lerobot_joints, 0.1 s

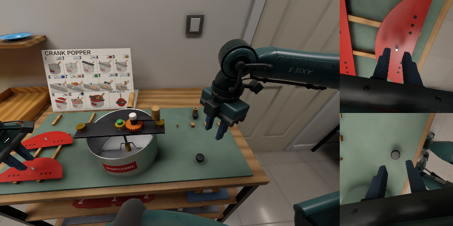R joints 102 58 -91 126 -79 94 141, 355 -210 1005, -1 1 -100, -96 -29 1, 34. L joints 113 66 -125 102 -83 74 -67, 441 368 912, 0 -1 -100, -99 16 0, 22. Torso joints 376. Base. Head -13 41. Camera 112 -19 1313, 74 -17 -65, -23 -97 0
{"right_j1.pos": 102.1, "right_j2.pos": 57.9, "right_j3.pos": -90.6, "right_j4.pos": 125.9, "right_j5.pos": -78.7, "right_j6.pos": 93.8, "right_j7.pos": 141.5, "right_grip.pos": 31, "left_j1.pos": 113.2, "left_j2.pos": 66.2, "left_j3.pos": -125.2, "left_j4.pos": 101.6, "left_j5.pos": -83.0, "left_j6.pos": 74.3, "left_j7.pos": -67.5, "left_grip.pos": 20, "t1.pos": 376.1, "forward.pos": 0.0, "left.pos": 0.0, "turn_left.pos": 0.0, "pan.pos": -13.1, "tilt.pos": 40.6}

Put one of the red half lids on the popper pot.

{"right_j1.pos": 98.8, "right_j2.pos": 59.2, "right_j3.pos": -92.5, "right_j4.pos": 127.3, "right_j5.pos": -82.9, "right_j6.pos": 91.3, "right_j7.pos": 141.2, "right_grip.pos": 31, "left_j1.pos": 113.3, "left_j2.pos": 66.2, "left_j3.pos": -125.2, "left_j4.pos": 101.6, "left_j5.pos": -83.1, "left_j6.pos": 74.3, "left_j7.pos": -67.4, "left_grip.pos": 20, "t1.pos": 376.3, "forward.pos": 0.0, "left.pos": 0.1, "turn_left.pos": 0.0, "pan.pos": -13.0, "tilt.pos": 40.6}
